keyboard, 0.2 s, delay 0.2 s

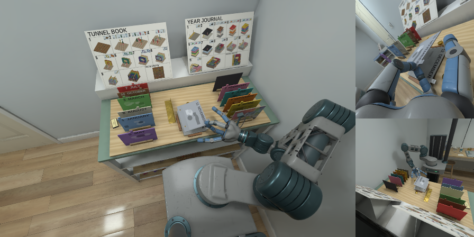R 154 645 368, -87 14 47, 19 98 7, 0, tips 0 -7 156, 97 0 156, 0 8 156, -97 0 156. Base. Head -10 58. Camera 738, 0 85 53, 100 0 0

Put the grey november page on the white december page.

> f10 l2 thumb 0 -3 2 middle 0 6 4
